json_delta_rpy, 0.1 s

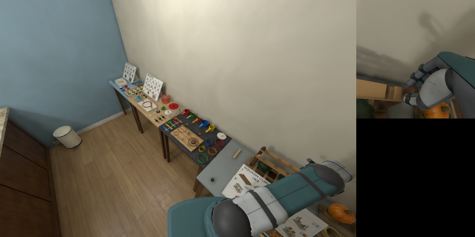R 262 -740 233, 4 1 -100, 19 -98 -1, 17, tips 15 29 125, 23 59 126, 7 63 126. Base. Camera 23 166 1033, 73 -6 -68, -8 -100 0

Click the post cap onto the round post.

{"arm": {"grip": 0.03, "thumb": {"thumb_x": 0.0, "thumb_y": -6.0, "thumb_z": 2.0}, "index": {"index_x": 0.0, "index_y": 2.0, "index_z": 1.0}, "middle": {"middle_x": 0.0, "middle_y": 4.0, "middle_z": 2.0}}}
